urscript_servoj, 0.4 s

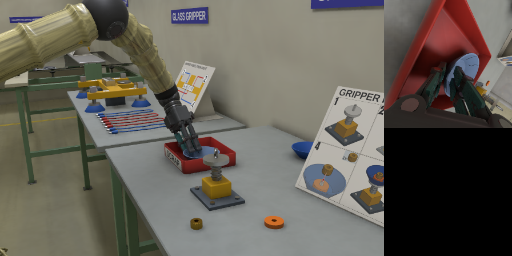R joints 114 -16 49 76 -76 -84 52, 763 198 35, 29 -54 -79, 37 -70 62, 20. Torso joints 591. Camera 585 -1044 458, 14 95 -27, 99 -15 -3
servoj([1.9972, -0.2798, 0.8587, 1.3311, -1.3281, -1.4583, 0.9077])
rq_move(209)
set_torso([0.591])

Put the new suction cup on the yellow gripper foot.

servoj([2.0092, -0.2850, 0.8666, 1.3322, -1.3185, -1.4639, 0.9040])
